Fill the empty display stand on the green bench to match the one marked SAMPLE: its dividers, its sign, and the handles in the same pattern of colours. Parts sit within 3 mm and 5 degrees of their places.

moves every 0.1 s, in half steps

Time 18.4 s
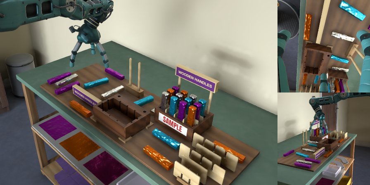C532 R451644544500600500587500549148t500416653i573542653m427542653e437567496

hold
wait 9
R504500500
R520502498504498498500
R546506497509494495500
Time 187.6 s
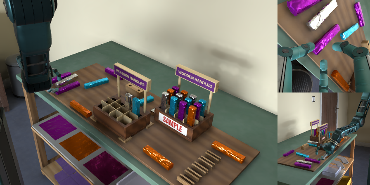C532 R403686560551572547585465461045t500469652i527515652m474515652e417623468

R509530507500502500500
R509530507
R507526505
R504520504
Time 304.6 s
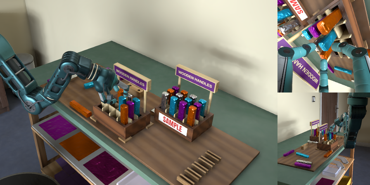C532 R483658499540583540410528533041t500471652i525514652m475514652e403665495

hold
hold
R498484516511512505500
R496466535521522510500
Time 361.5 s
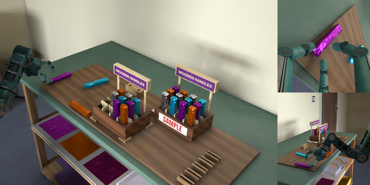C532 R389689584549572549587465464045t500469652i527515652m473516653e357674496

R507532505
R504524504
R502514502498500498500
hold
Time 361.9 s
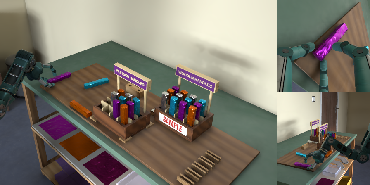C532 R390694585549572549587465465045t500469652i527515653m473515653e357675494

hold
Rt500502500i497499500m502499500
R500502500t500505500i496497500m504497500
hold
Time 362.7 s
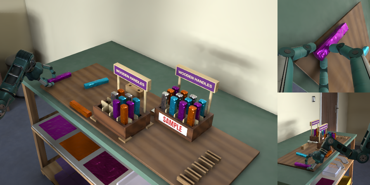C532 R390695585550572549587464465032t500471653i519511653m480511653e357675494

Ri495497500m505497500
Ri495497500m500500499
Ri495497500
Rt500501500i499499499m502499499
Rt500507498i493496496m510494497
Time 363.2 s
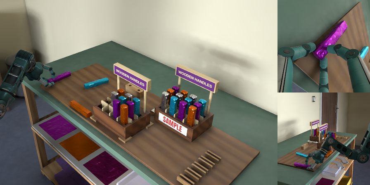C532 R390695585550572549586464465029t500471653i515509653m481511652e357675494

hold
Ri492495496
Rt500508497i491495496m509495496
Rt500509497i491494496m510494495
Rt500510496i490494495m511493494
Rt500511496i490494494m512493493
Ri489493494m513492493
Rt500512495i488492493m514492492
Rt500513495i488492494m515491492
Rt500514495i487492493m516490491
Rt500515494i486491492m517490490
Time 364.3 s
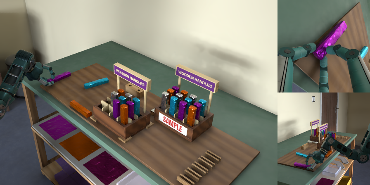C532 R390695585550571549586464465024t500472652i513507651m484509652e357675494

Rt500516494i486491492m518489489
R500496500t500517493i485490491m519488488
R502488500i485490491m520488487
R502480500t500518492i485490491m521487487
R500474500500500502500t500513495i492494496m515490491
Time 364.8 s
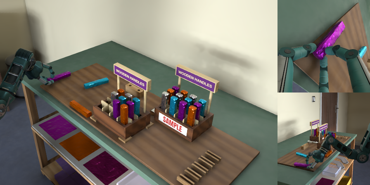C532 R390692585550571549586464465022t500472652i511506650m484509652e357675495

R500468500i494495497m515490491
R500464500i496496498m516490491
R500462502i497496499m516489491
R500462502i497496499m516489491
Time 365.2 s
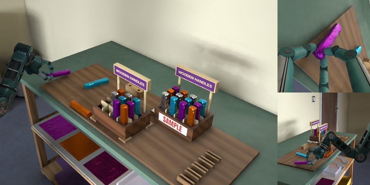C532 R390685585549572549587465465021t500472652i509505650m484509652e358673499

R500464500i498497499m515489491
R500470500i498497498m515488490
R500484500i498497498m515488490
Ri499497498m515488490
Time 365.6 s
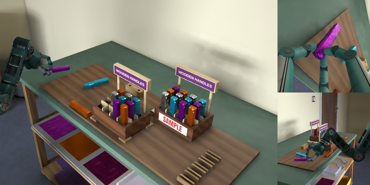C532 R390679585549572549587465465021t500472652i509505650m484509652e359672502

Ri499497499m515488490
Rt500514494i499497499m515487490
R504498498500498498500i499496499m515487490
R519492488500490486500i498496499m515487490
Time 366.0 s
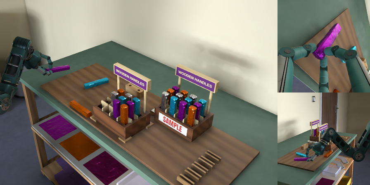C532 R390679585549572549587464465021t500472652i509505650m484509652e360672502

R536484476501480474500i498496499m515486490
R552478464500470462500i498496499m515486490
R565474454497464452500i499497499m515486490
R575468449496460442500i499497499m514486490
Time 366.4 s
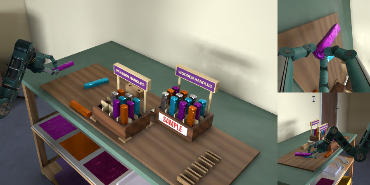C532 R401674578555558560579442483021t500472652i509505650m484509652e361674496

R581466447493458436500t500515494i498496499m515485489
R582466444490456433500t500517493i497495498m517483487
R582466442486456433500t500518492i495494496m519482485
R580464443482458434500t500519491i494493496m520481484
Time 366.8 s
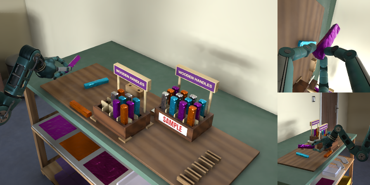C532 R419666567555535576544411510020t500472652i508505650m484509652e364675488

R580464443479460436500i495494496m520481484
R578462441473460437500t500518492i495494497m520481485
R576462443467460437500i496494497m520481484
R572462446461460440500i496494497m520481484
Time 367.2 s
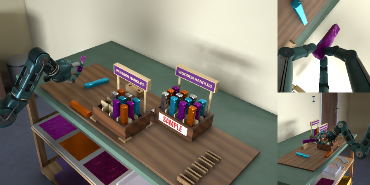C532 R436658554544528586493406534020t500473652i508505650m484509652e372674486

R570462446458460444500i496494497m520481484
R570462446454462447500i496494497m520481484
R570462444450464447500i496494497m520480484
R568462444448466449500i496494497m520480484
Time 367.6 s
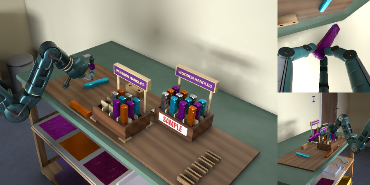C532 R451650542532542585446434553020t500473652i508505650m484509652e387668487

R568462446444468452500i496495497m520480484
R563466453443470454500i496495497m520480484
R556470460441470454500i496495497m520480484
R548476464439470457500i496495497m520480484
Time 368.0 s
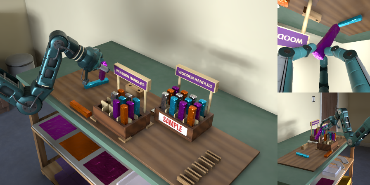C532 R463644531531562572420476555020t500473652i508505650m485509652e400659488

R541480471439470461500i496495497m520480484
R536490476444472466500t499519492i496495498m520480484
R530502481451478471500t499519492i496495498m520480484
R517526488470488483500t499519492i496495498m520480484
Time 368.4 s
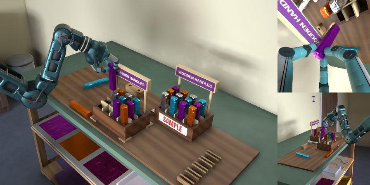C532 R473641524538581545409524534020t500473652i508505650m485509652e403655491

R504542496489496493500t499519492i497495497m520480484
R500532498t499516493i498496498m517483487
R498512500t499513495i500498499m514486490
Rt499513495i500498499m514486490
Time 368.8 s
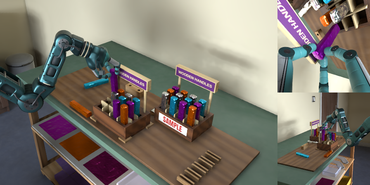C532 R474647523540582542409528531020t500472652i509505650m484509652e399659490

Rt499515494i500498500m514485490
R500500500t499516494i500497500m514485490
R500502500498500504500t499516494i499497500m514485490
R500506500499500506500i499497499m514485490
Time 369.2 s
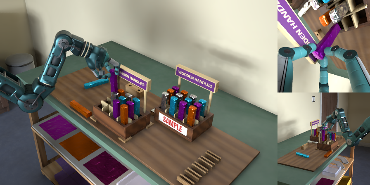C532 R474648523539582541409527531021t500472652i509505650m484509652e399659491

R500506500t499516494i500497499m514485490
R500508500t499516494i500497499m514485490
R500508500t499516493i500497499m514485490
R500508500t499516493i499497499m514485490
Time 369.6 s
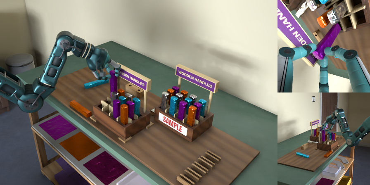C532 R474649523538583541409526531021t500472652i509505650m484509652e399659490

R500508498i499497500m514485490
R498508496t499515494i499497500m514485490
R498506496t499515494i499497499m514485490
R498506498t499515494i500497499m514485490
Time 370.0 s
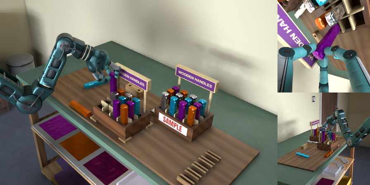C532 R473651523538583541409526531021t500472652i509505650m484509652e398660490

R498508498t499516494i500497499m514485490
R498508498t499516494i500497499m514485490
R498508498i500497499m514485490
R498506498t499516493i500497499m514485490
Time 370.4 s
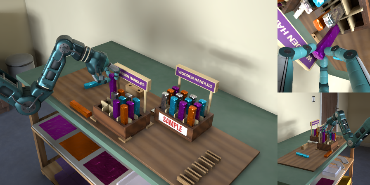C532 R473653522538583541409526531021t500472652i509505650m484509652e397661489

R500506498i500497500m514485490
R500508500i500497500m514485490
R500508502t499515494i500497500m514485490
R502506502t499515494i500497499m514485490
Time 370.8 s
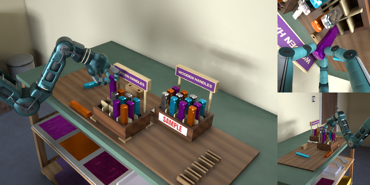C532 R473654522538583541409526531021t500472652i509505650m484509652e396662489

R502506502t499515494i500497499m514485490
Rt499516494i500497499m514485490
R500504500t499516494i500497500m514485490
R500502500t499515494i499497500m514485490
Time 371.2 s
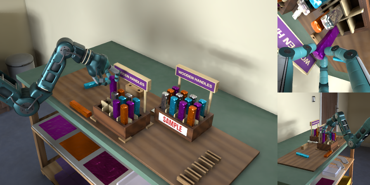C532 R473655523538583541409526531021t500472652i509505650m484509652e395662489

Rt499516493i499497499m514485490
Rt499516493i500497499m514485490
R500500500t499516493i500497499m514485490
R500508500t499515494i500497499m514485490
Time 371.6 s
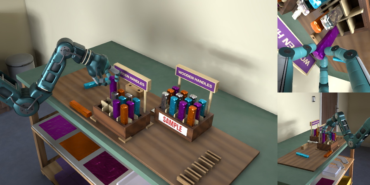C532 R473656523538583541409526531021t500472652i509505650m484509652e395662489

R500518500t499515494i499497499m514485490
R502526498t499515494i499497500m514485490
R502532498t499515494i499497500m514485490
R502532500i499497499m514485490
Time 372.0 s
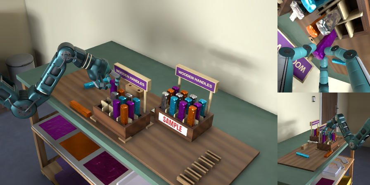C532 R474661523538583541409526531021t500472652i509505650m484509652e392665487

R500528500t499516494i500497499m514485490
R498524500t499516494i500497499m514485490
R500518500t499516493i500497499m514485490
R500510500t499516493i500497499m514485490
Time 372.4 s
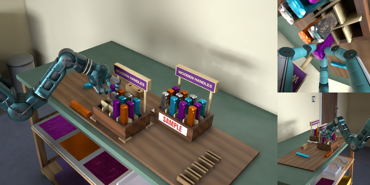C532 R474666523538583541409526531021t500472652i509505650m484509652e389666486

R500506500t499516493i500497499m514485490
R500504500t499515494i499497500m514485490
Rt499515494i499497500m514485490
Rt499515494i499497500m514485490
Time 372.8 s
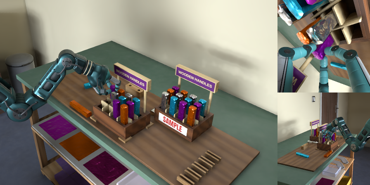C532 R474667523538583541409526531021t500472652i509505650m484509652e389667486

Rt499515494i499497499m514485490
Rt499516494i500497499m514485490
Rt499513495i499497499m512489492
Rt500504499i500499500m504496498
Rt500499500i501500500m499500500
Rt500499500i501501500
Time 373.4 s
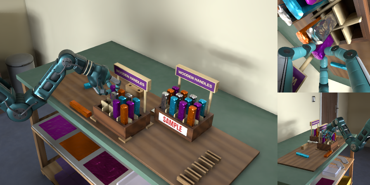C532 R474667523538583541409526531022t500471653i509505650m483510652e389667486

hold
hold
R500500500t500498500i503501501m498501500
R500498500t500496499i504502500m496502499
Rt500496499
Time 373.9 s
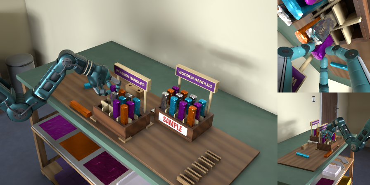C532 R473667523538583541409526531028t500468652i512507651m481511652e389667486

R500496500t500498500i504502500m496502500
R500494500t500501501i509505502m496503501
R500492500t500503501i510506502
R500492500t500504500i508505501
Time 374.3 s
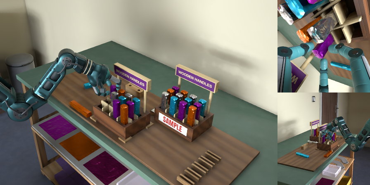C532 R473666523538583541409526531038t500467653i520511652m477513652e389666486

R500492500t500504500
R500490500m499501500
R500488500
R500484500i501501500
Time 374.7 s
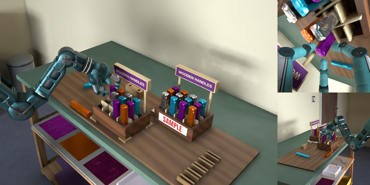C532 R473664523538583541409526531040t500471653i524514652m475514652e391666487

R500480500
R498474496
R493468493
R493478495
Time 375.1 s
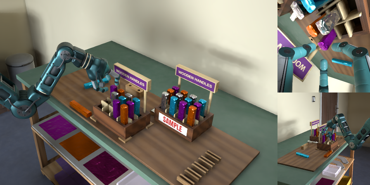C532 R473658522538583541409526531041t500471653i525514652m475514652e393664487

R498492498
hold
hold
R493500507511508507500
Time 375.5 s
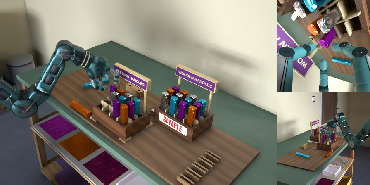C532 R472657522538583541409526531041t500471653i525514652m475514652e394664488

R483500514526516513500
R476498519536522520500
R470500523545528525500
R467502528554532530500
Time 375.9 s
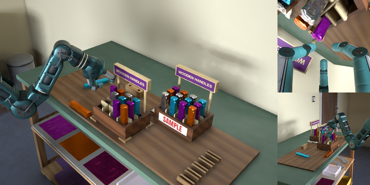C532 R468657526535575556413503550041t500471653i525514652m475514652e392665487

R465504532558536534500
R465508532557538538500
R466512536557538540500
R466520536555538542500
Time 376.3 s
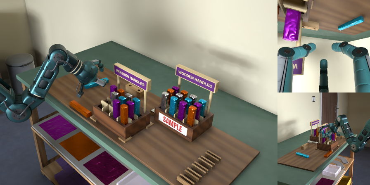C532 R460658534536556575435457563041t500471653i525514652m475514652e387668486

R468522536551540543500
R468522538547542545500
R468524540546542547500
R468526540544544549500
